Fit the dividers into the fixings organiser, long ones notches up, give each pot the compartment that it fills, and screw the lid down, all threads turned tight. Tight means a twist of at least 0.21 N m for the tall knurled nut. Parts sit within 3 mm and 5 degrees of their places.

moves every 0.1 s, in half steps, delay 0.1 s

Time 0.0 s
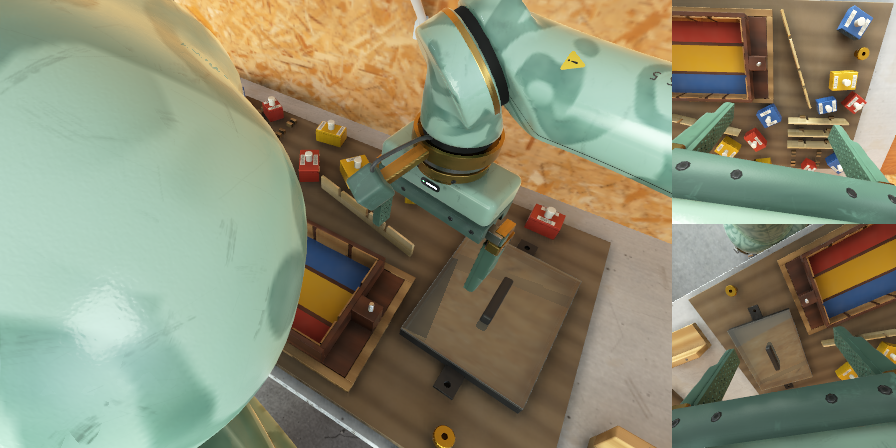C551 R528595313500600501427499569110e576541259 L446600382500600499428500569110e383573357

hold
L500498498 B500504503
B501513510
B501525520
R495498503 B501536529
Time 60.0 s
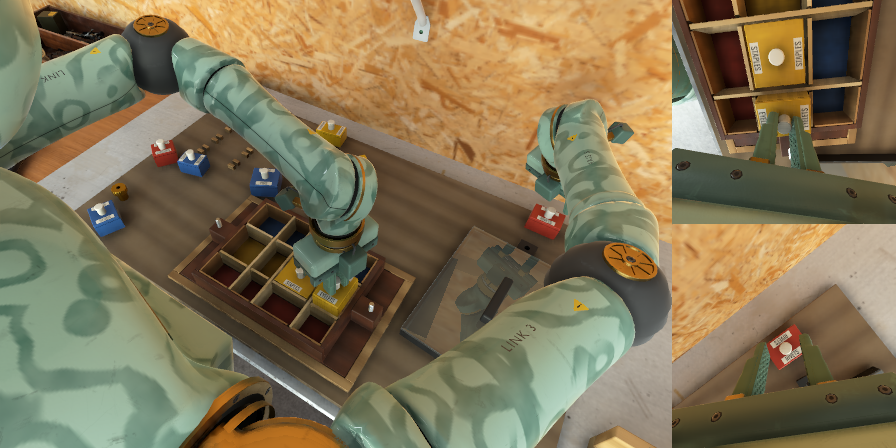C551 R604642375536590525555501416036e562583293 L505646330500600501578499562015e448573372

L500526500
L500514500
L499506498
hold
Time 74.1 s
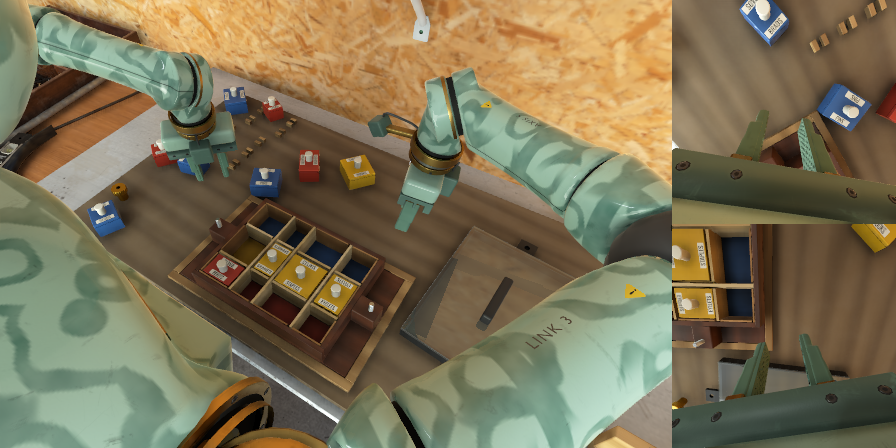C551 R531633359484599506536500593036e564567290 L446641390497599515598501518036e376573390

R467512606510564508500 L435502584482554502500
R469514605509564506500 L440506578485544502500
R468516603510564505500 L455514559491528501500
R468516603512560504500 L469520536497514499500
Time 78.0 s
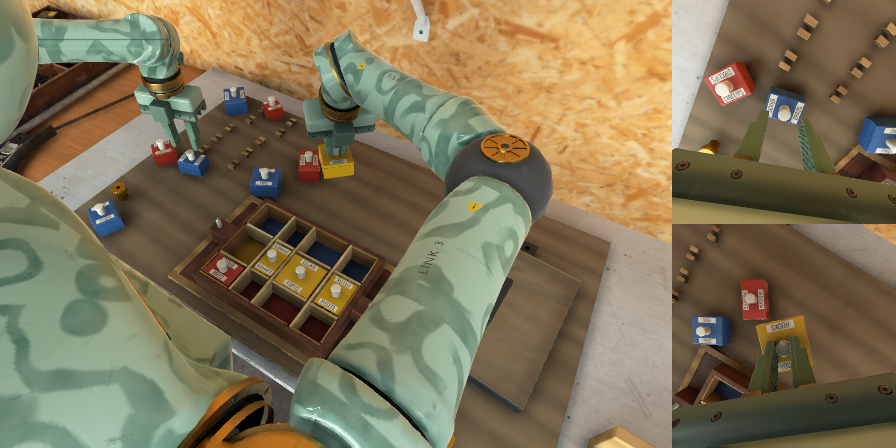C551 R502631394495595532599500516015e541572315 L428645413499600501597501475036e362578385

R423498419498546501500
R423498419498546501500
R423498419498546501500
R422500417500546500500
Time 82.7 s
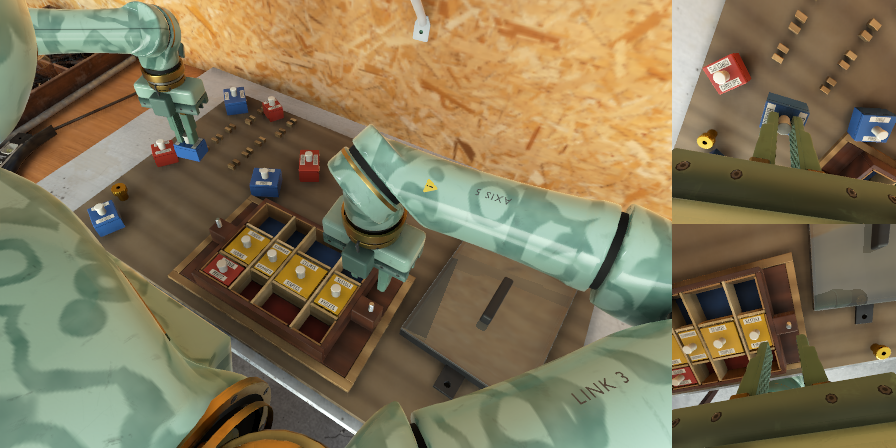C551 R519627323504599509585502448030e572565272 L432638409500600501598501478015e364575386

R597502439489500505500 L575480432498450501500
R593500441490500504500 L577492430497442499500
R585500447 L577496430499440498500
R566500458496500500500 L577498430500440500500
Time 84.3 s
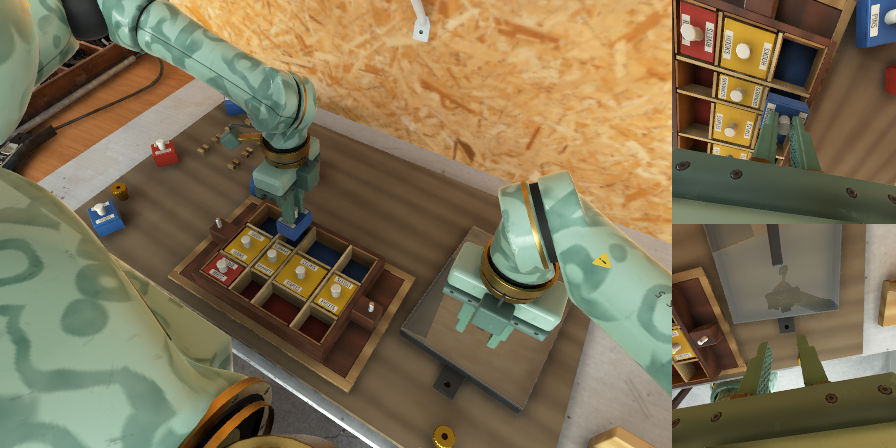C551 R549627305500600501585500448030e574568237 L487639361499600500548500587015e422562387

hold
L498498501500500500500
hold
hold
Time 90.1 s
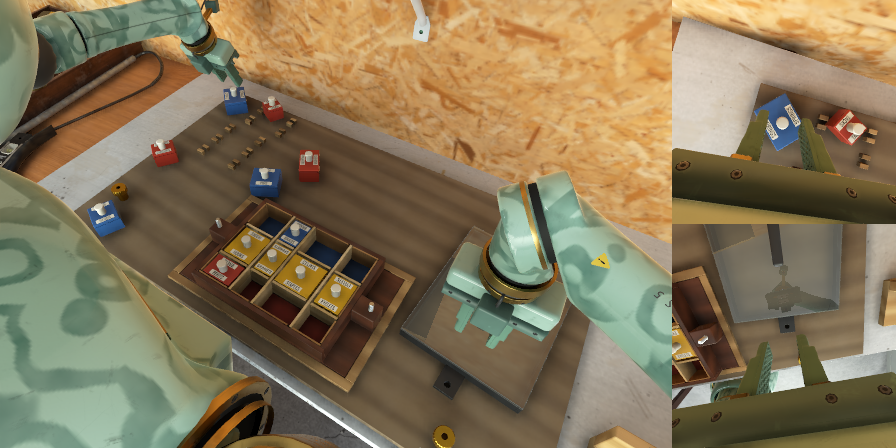C551 R548627305500600501585500448030e574568237 L443644470520590539588501452036e388584391

hold
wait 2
L502498499
hold
hold
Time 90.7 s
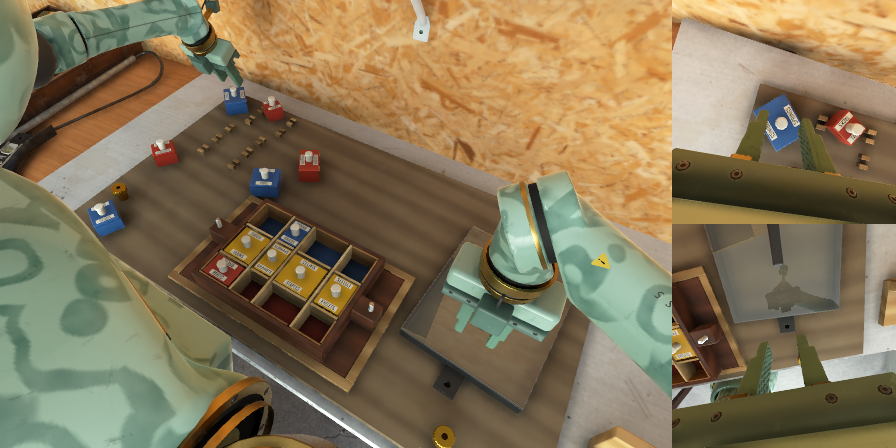C551 R548627305500600501585500448030e574568237 L443644470520590539588501452036e387584391

hold
L499514498
L499528498
L499536498
L500532500
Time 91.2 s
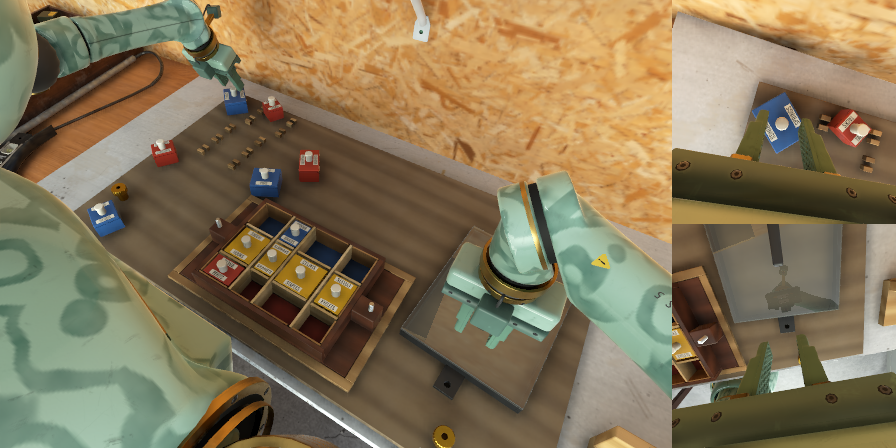C551 R549627305500600501585500448030e574568237 L443649470520590539588501452036e388586391

L500522500
hold
L499502498
hold
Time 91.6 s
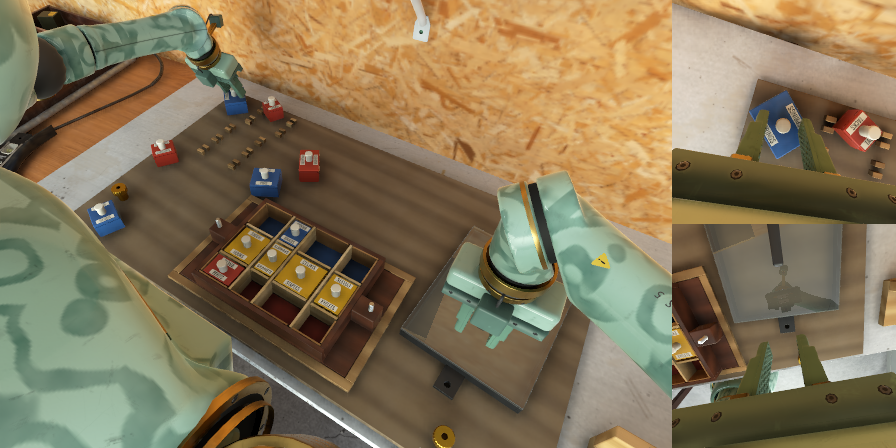C551 R549627305500600501585500448030e574568237 L443652470520590539588501452036e389588391

L497500499500500500473
hold
hold
hold
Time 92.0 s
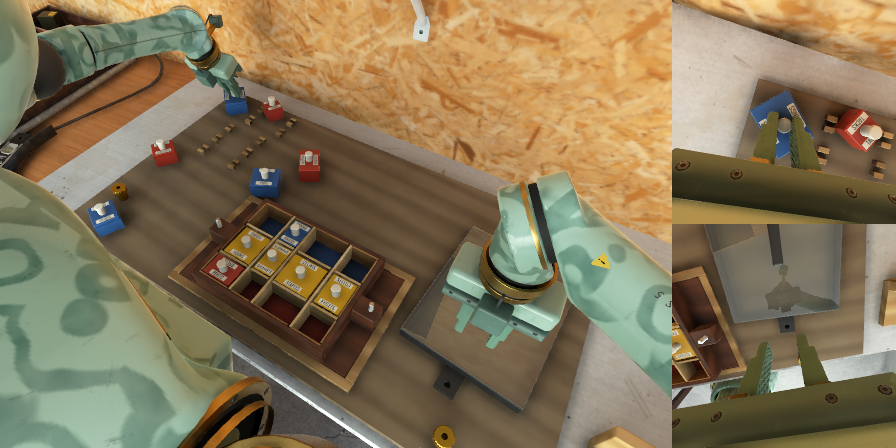C551 R549627305500600501585500448030e574568237 L443652470520590539588501452015e389588391

L500488500e499488503
L499472498
L503448493
L507424481
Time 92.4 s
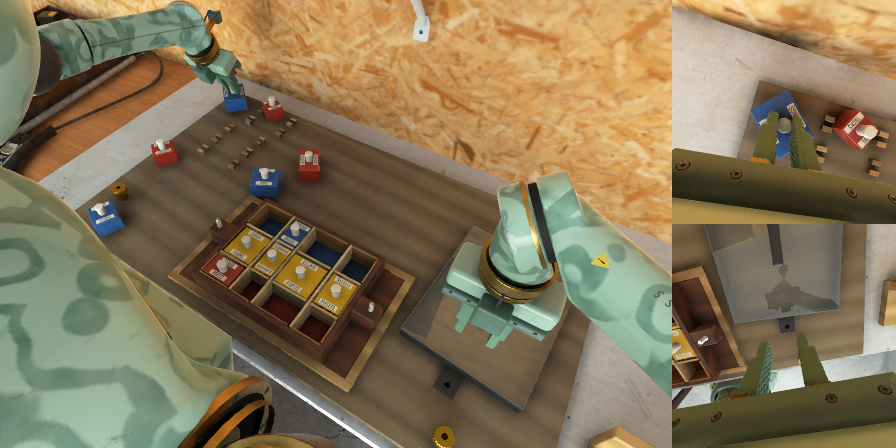C551 R549627305500600501585500448030e574568237 L443649470520590539588501452015e389586391

L519418462
L531432433498496501500
L542456412498490501500
L547476402498486501500e482474497
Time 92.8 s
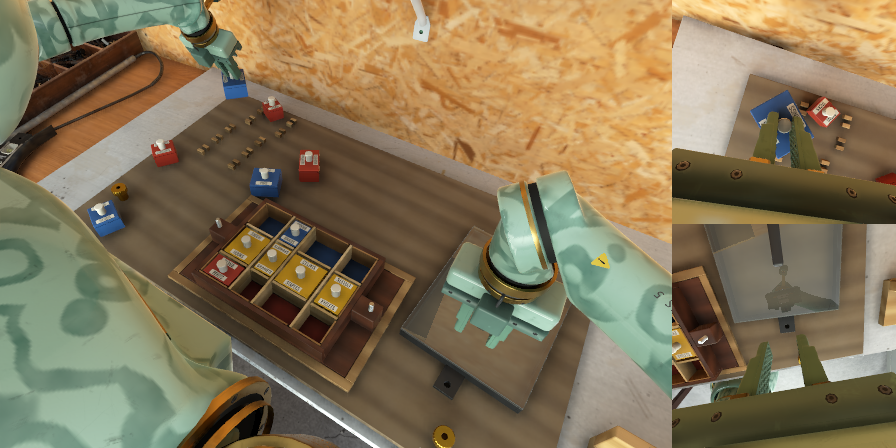C551 R548627305500600501585500448030e574568237 L447634460519590539589501454015e382579391

L549490398499482498500e498478501
L549496398499478498500
L549498398498478501500
L549500398498478501500
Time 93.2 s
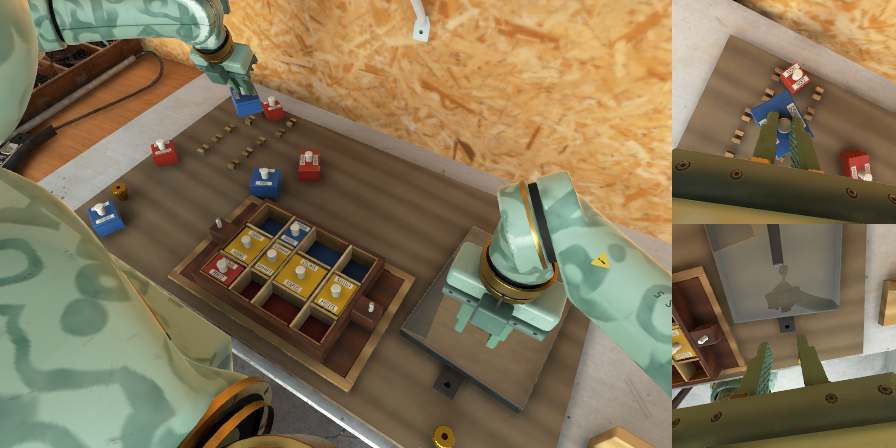C551 R548627305500600501585500448030e574568237 L457632440515590542594500466015e380575391

L550500400500478500500
L549500398500478500500
L551500397498478501500
L549500398498476501500
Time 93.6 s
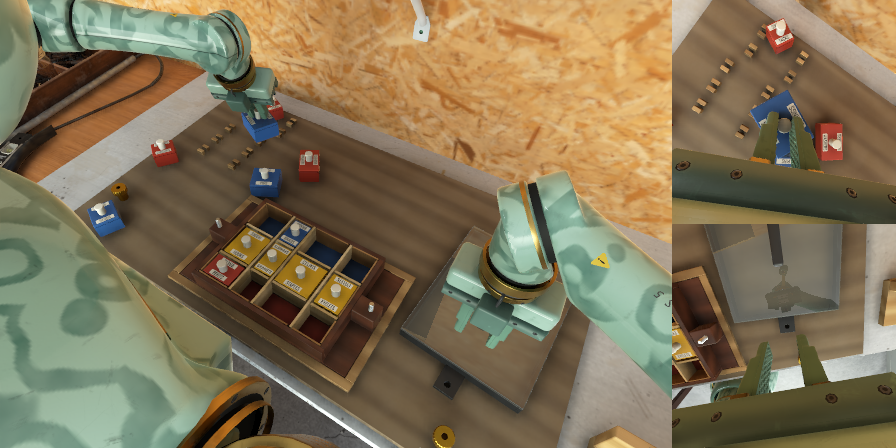C551 R548627305500600501585500448030e574568237 L467632419508590544598500482015e389572392

L549500398500476500500
L549498398500478500500e588466490
L549498398498478501500
L548498399500478500500
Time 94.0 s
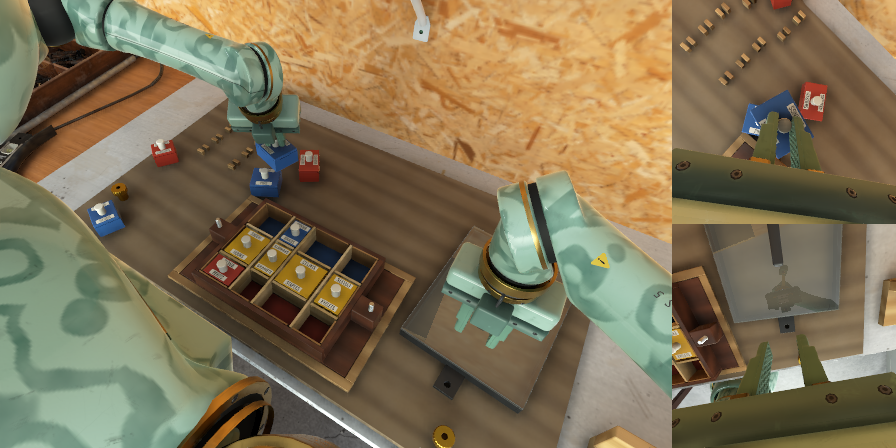C551 R548627305500600501585500448030e574568237 L478632399501590544600500498015e405567392

L548498399500478500500
L549498401500478500500
L549498398500476500500
L549498398500478500500
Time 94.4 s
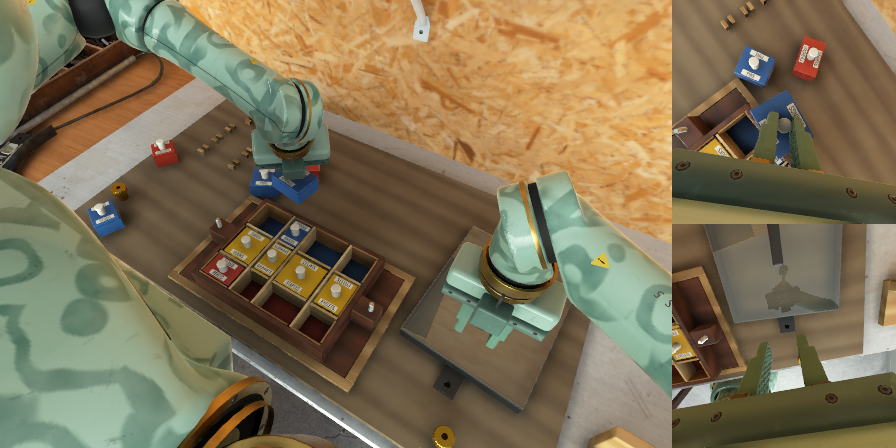C551 R548627305500600501585500448030e574568237 L488632378493589544599500514015e426560385

L547502402499482498500
L544510409499486498500
L536520425499492498500
L522528453500496500500
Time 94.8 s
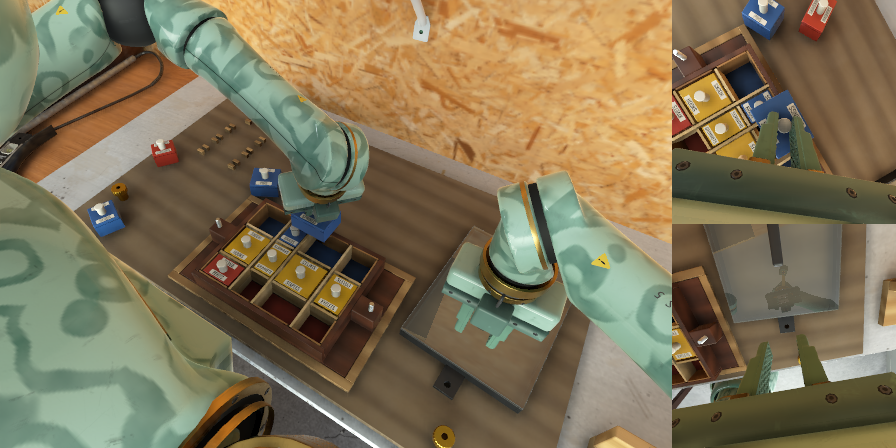C551 R549627305500600501585500448030e574568237 L497634358488589543597500526015e445557372

L509524478
L502512492
hold
hold
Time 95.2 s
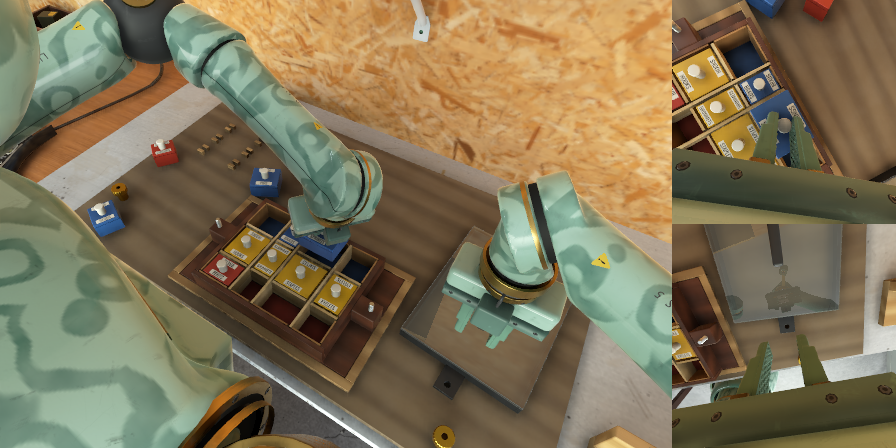C551 R549627305500600501585500448030e574568237 L499638354488589543596500527015e450560368

hold
hold
hold
L498498501
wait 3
L499504498
L498510501
L498518501
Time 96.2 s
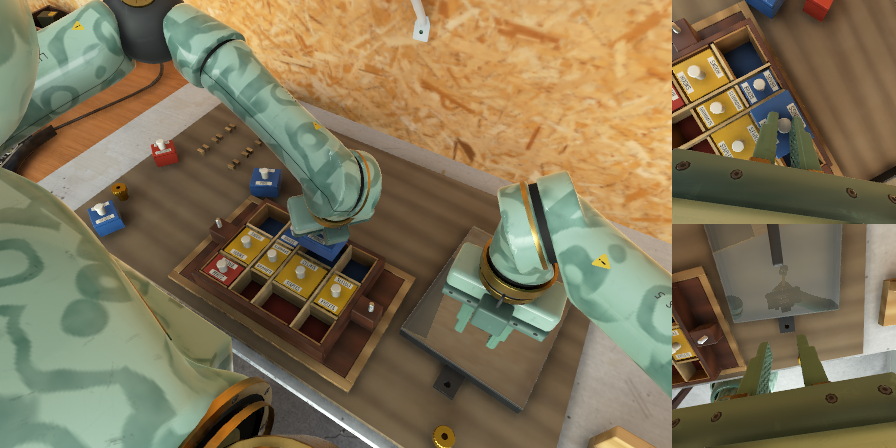C551 R549627305500600501585500448030e574568237 L499638354488589543596500527015e450560368

L499526498
L499534498
L499536498
L499532498
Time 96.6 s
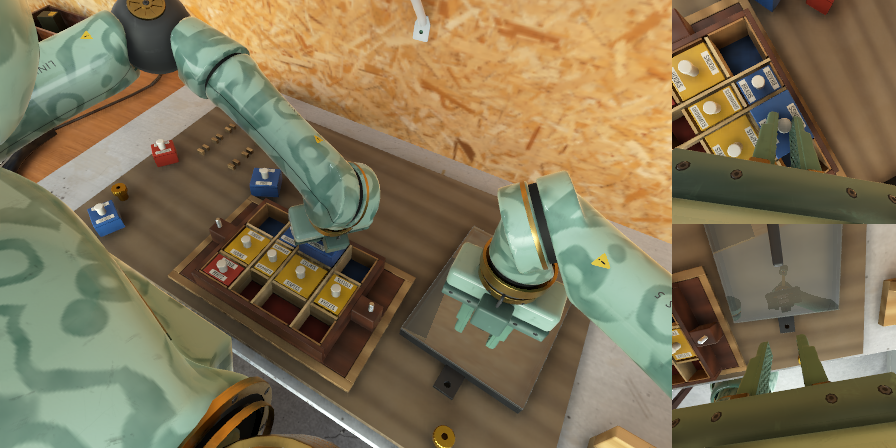C551 R549627305500600501585500448030e574568237 L499644354488589543596500527015e451564368

L500526500
L500516500
hold
L499500498
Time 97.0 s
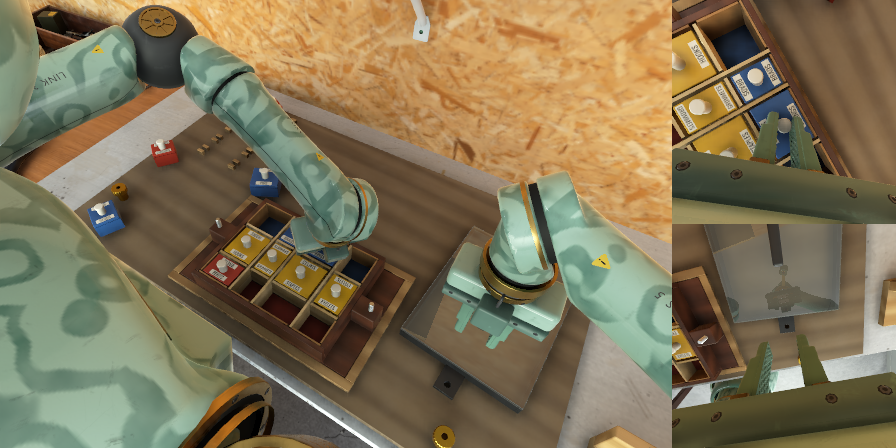C551 R549627305500600501585500448030e574568237 L499649354488589543596500527015e452568368

hold
hold
L499500498500500500515
hold
hold
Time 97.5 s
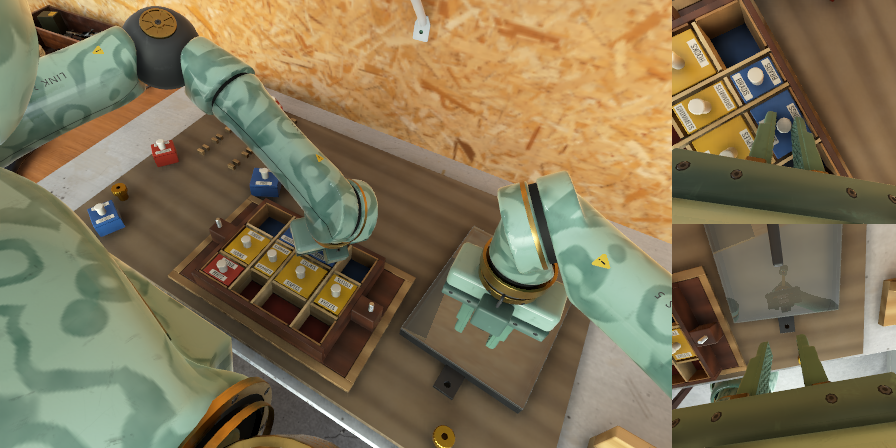C551 R549627305500600501585500448030e574568237 L499650354488589543596500527030e452568368

hold
L498490501
L500472500
L482458505499502498500
L450456510496504498500
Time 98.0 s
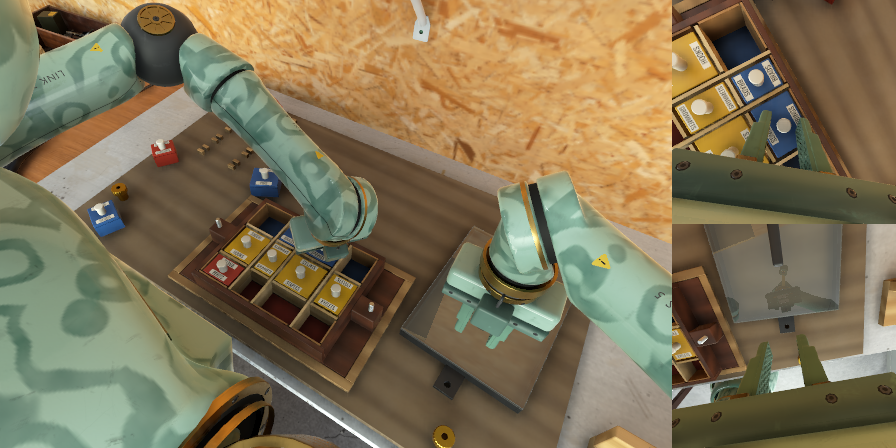C551 R549627305500600501585500448030e574568237 L499648354488589543596500527030e451567368

L416466517489506497506e422472561
L399484519479512497500e393494577
L390494520471516495500e365514582
L388500521469518496500
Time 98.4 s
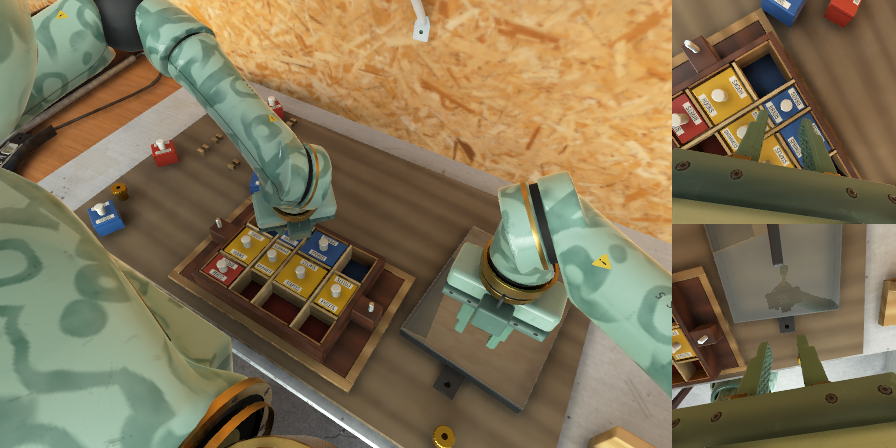C551 R549627305500600501585501448030e574568237 L485641357492593536598499522036e436561379

L388500521469518496500
L387502519467518497500
L387500519468518499500
L387500519467518500500
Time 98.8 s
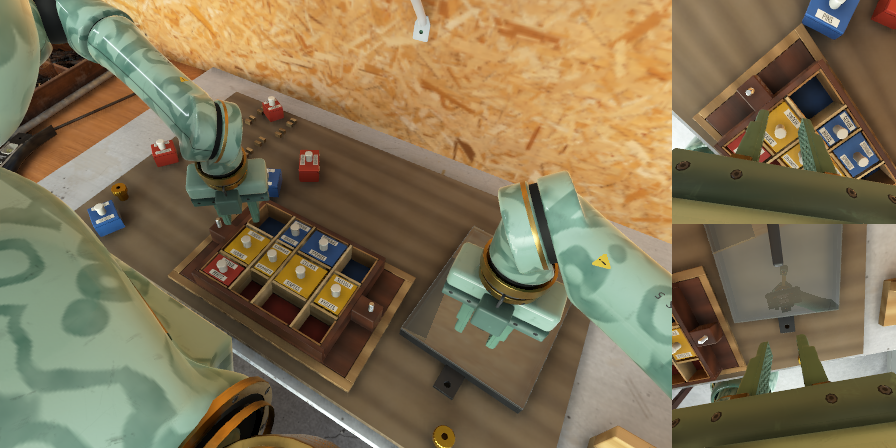C551 R549627305500600501585501448030e574568237 L462641361499599515600499509036e404567392

L386500517467518500500
L384502519468518501500
L384500519467518504500
L385500520465520505500
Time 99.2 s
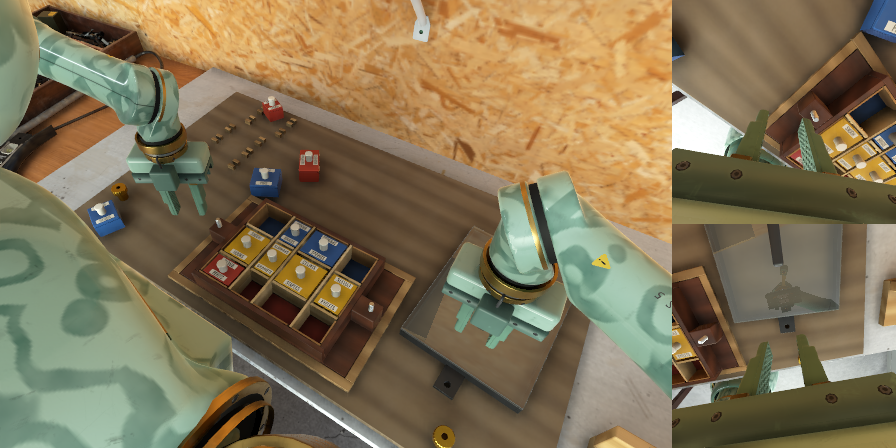C551 R548627305500600501585501448030e574568237 L439641365500600492600499496036e369573388

L385500520465520505500
L383500521465518505500
L385500520470516505500
L390504520475514506500
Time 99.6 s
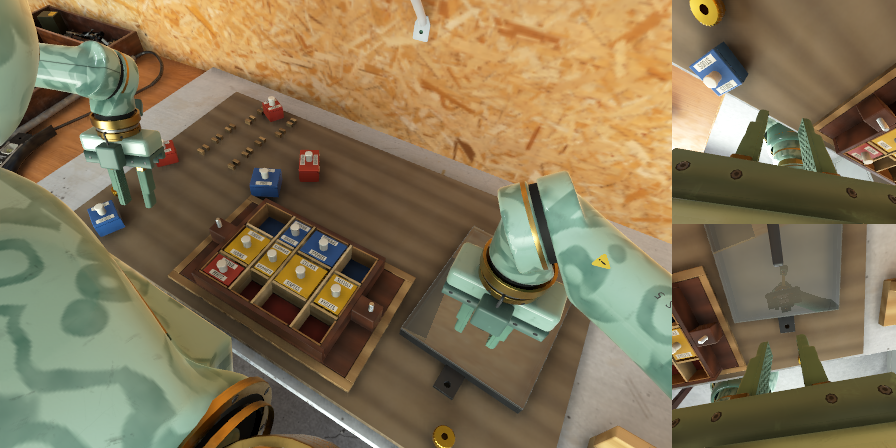C551 R548627305500600501585500448030e574568237 L415641370495595469599500483036e347575376

L406510516484510505500
L435516513492506505500
L462514507
L485508502
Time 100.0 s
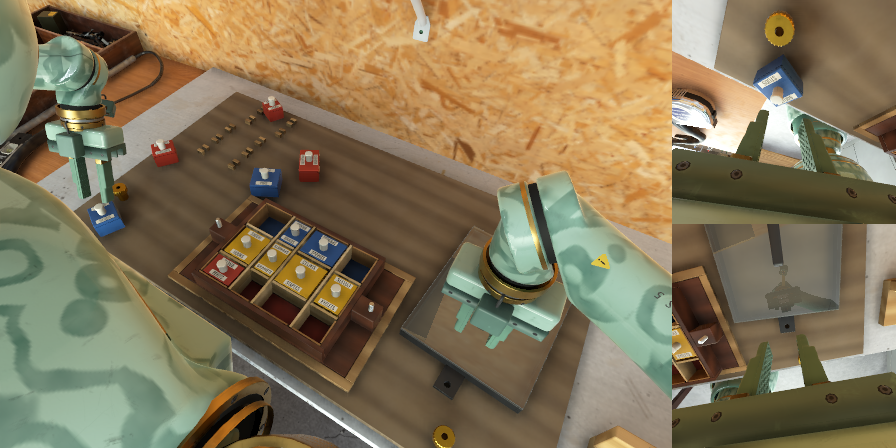C551 R548627305500600501585500448030e574568237 L397642373490590458597500476036e337576367

hold
L500500500500500500500
hold
hold
L499514498
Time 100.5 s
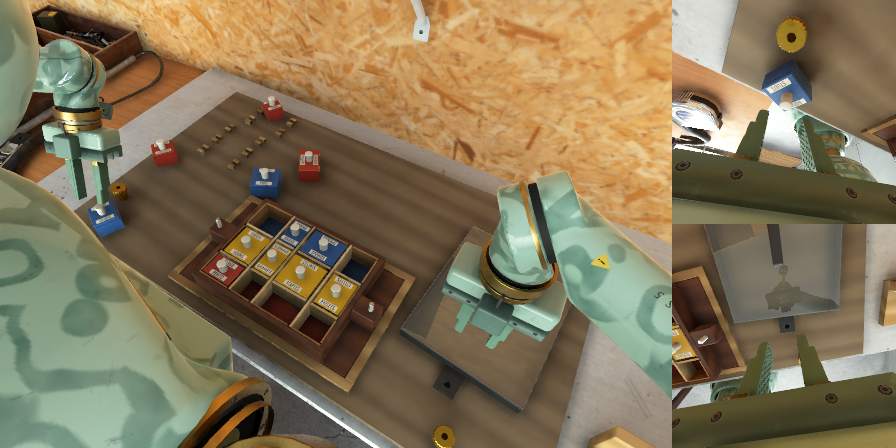C551 R548627305500600501585500448030e574568237 L395644374489590457597501476036e337576367

L499530498
L500538500
L500534500
L500522500
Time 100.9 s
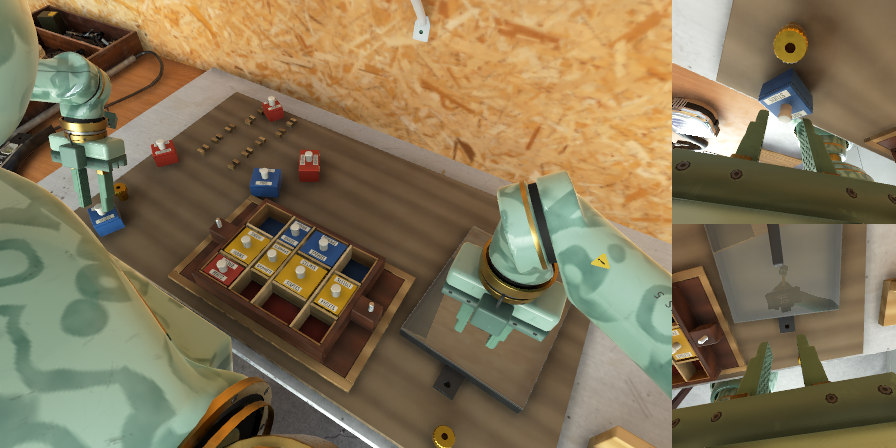C551 R548627305500600501585500448030e574568237 L395650374489590457597501475036e338577368

L500510500500500500473
hold
hold
hold
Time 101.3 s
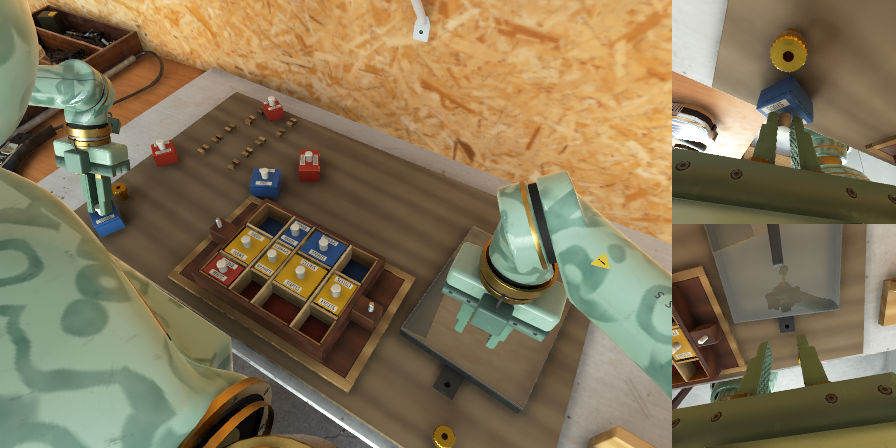C551 R548627305500600501585500448030e574568237 L395652374488590457597501475015e339578368

L499496498
L499480498502500499494
L502460499
L512436497
L528418492
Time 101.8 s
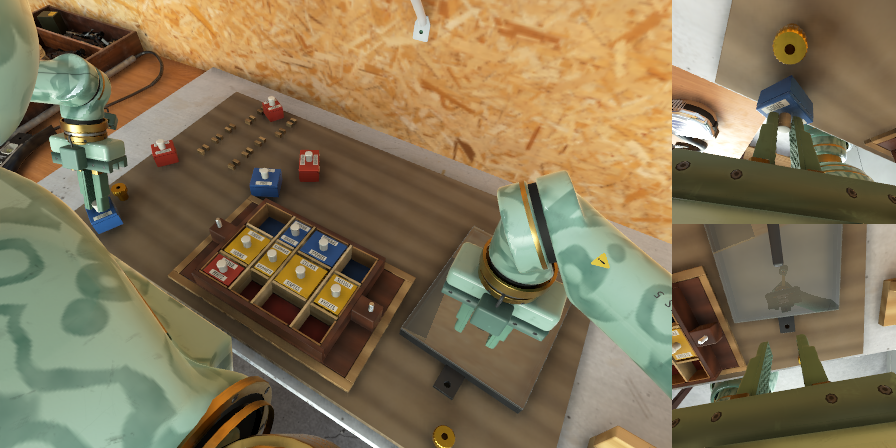C551 R548627305500600501585500448030e574568237 L395648374489590458597500475015e337577367

L560426483498492501500
L589446477498480501500e545482545
L608470472497462499500e550482546
L612484472499448498500
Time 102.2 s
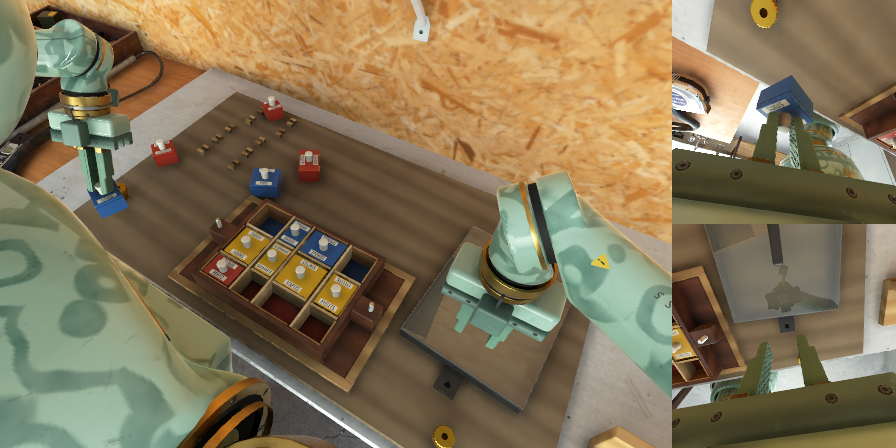C551 R548627305500600501585500448030e574568237 L406634371491590457598501482015e342574372

L614494471499438498500
L614498471500436500500
L614498471500434500500
L615498473501434497500
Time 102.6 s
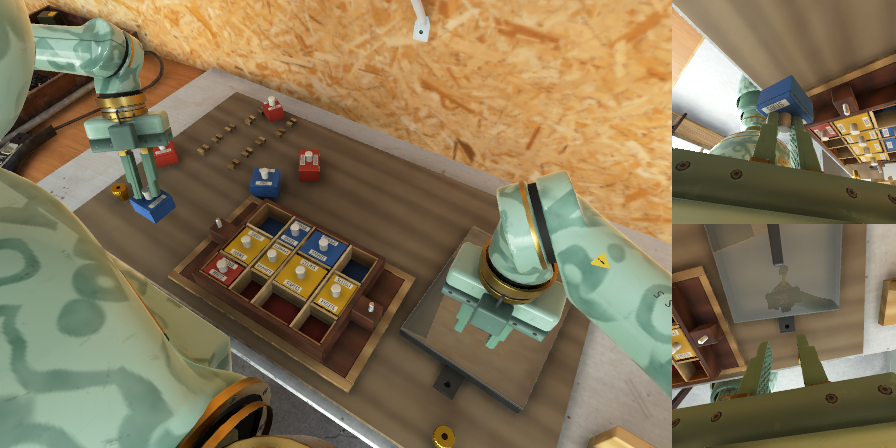C551 R548627305500600501585500448030e574568237 L429632365508590457598501522015e353573380

L615498473501434497500e568490533
L614500471501436497500
L613500474502436499500
L613498474499436498500
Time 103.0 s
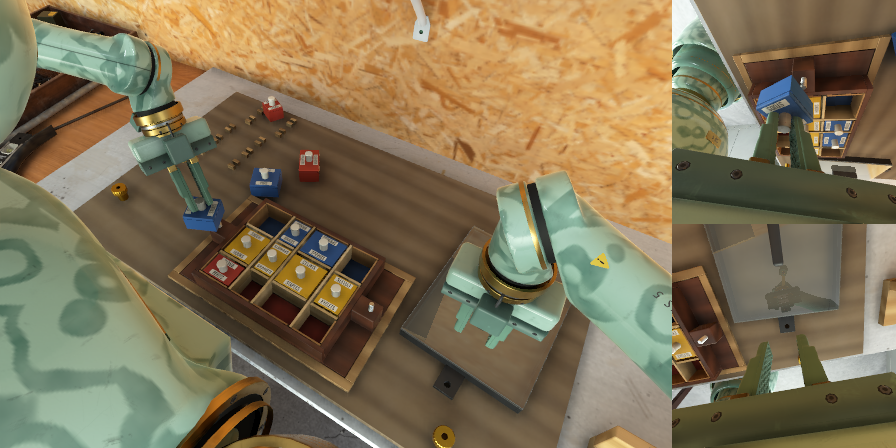C551 R548627305500600501585500448030e574568237 L453632359527590466578500563015e367571387

L612498472499436498500
L611498473501436497500
L611498473501436497500
L612498475501436497500
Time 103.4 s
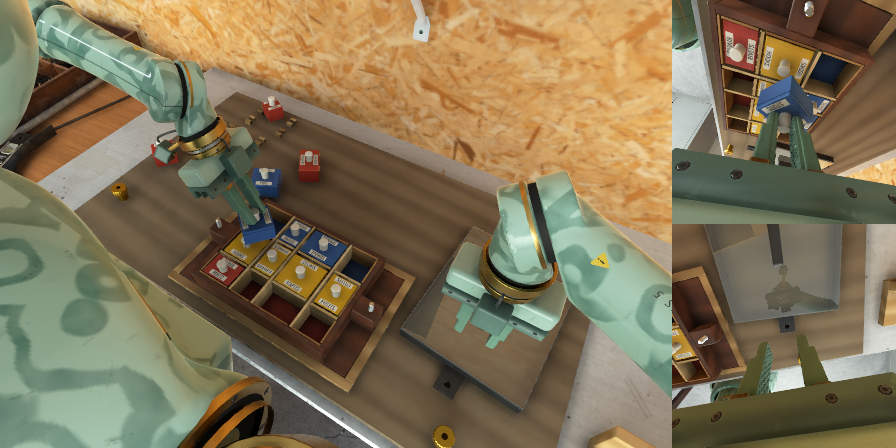C551 R548627305500600501585500448030e574568237 L476632354538590482543500590015e389568392

L612498475501438497500
L609500474501440497500
L604506474499450498500
L598514476500464500500
